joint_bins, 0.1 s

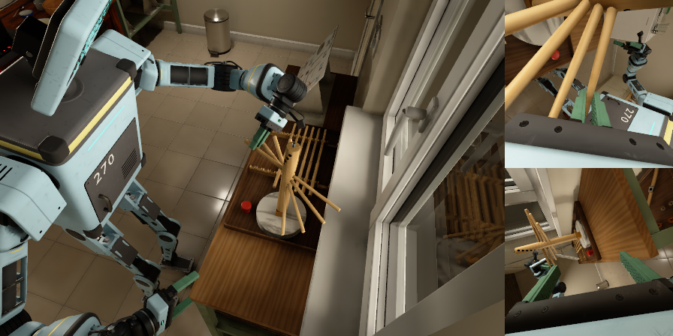R joints 4 41 5 115 -83 60 31, 404 -249 958, 42 83 -37, -17 -33 -93, 110. L joints 76 38 -47 81 115 -103 18, 465 180 1095, -38 -66 -65, -30 -57 76, 11. Torso joints 495. Base. Camera 642 -460 1815, -17 60 -78, 96 27 -1

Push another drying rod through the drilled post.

128 128 128 128 128 128 128 255 127 130 129 131 129 128 128 1 128 128 128 128
